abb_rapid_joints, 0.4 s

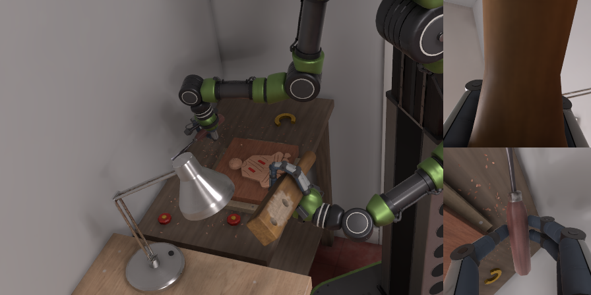R joints 29 3 89 -4 -104 41, 409 -487 125, 3 -56 -83, 39 -76 53, 22, tips 0 -18 144, 12 21 146, -12 21 146. L joints 3 -34 105 117 -51 -140, 348 71 380, 38 -60 70, 70 -31 -64, 0, tips 0 3 142, 12 0 142, -12 -11 145. Torso joints 828. Base. Camera 634 1032 1275, -14 -77 -63, -94 30 -16
T_ROB_R: MoveAbsJ [29.1,2.8,88.5,-3.8,-104.5,41.1], vmax, fine, tool0;
T_ROB_R: g_MoveTo 21.7;
T_ROB_R: Set_thumb [0.0,-17.8,143.9];
T_ROB_R: Set_index [11.5,20.9,146.1];
T_ROB_R: Set_middle [-11.5,21.2,146.1];
T_ROB_L: MoveAbsJ [2.7,-34.0,104.6,117.4,-51.0,-140.4], vmax, fine, tool0;
T_ROB_L: g_MoveTo 0.0;
T_ROB_L: Set_thumb [0.0,2.7,142.0];
T_ROB_L: Set_index [11.5,-0.5,142.4];
T_ROB_L: Set_middle [-11.5,-11.3,144.6];
Set_torso [827.6];
Set_base [0.0,0.0,0.0];

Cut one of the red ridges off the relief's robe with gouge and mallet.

T_ROB_R: MoveAbsJ [11.6,3.3,96.1,-2.6,-103.0,69.0], vmax, fine, tool0;
T_ROB_R: g_MoveTo 6.8;
T_ROB_R: Set_thumb [0.0,5.5,133.7];
T_ROB_R: Set_index [11.5,-0.4,137.6];
T_ROB_R: Set_middle [-11.5,0.8,138.3];
T_ROB_L: MoveAbsJ [3.1,-34.2,105.2,116.2,-50.9,-140.0], vmax, fine, tool0;
T_ROB_L: Set_thumb [0.0,-16.6,130.5];
T_ROB_L: Set_index [11.5,20.5,129.4];
T_ROB_L: Set_middle [-11.5,-11.2,144.7];
